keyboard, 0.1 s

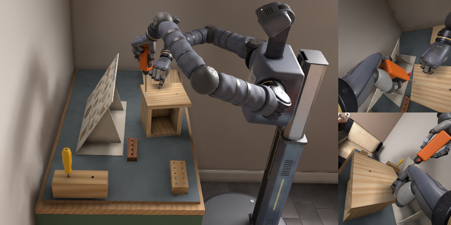R 26 900 1567, -16 88 -45, -27 -48 -83, 0, tips 21 44 80, 17 48 124, 6 44 74, -10 40 66, -22 38 60. L -44 737 1495, 5 100 1, 77 -3 -64, 36, tips 16 -19 124, 24 -69 125, 6 -69 126, -10 -43 56, -22 -42 51. Base. Camera 1093, 4 55 83, 100 -8 0

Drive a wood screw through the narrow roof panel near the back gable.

L> f2 x15
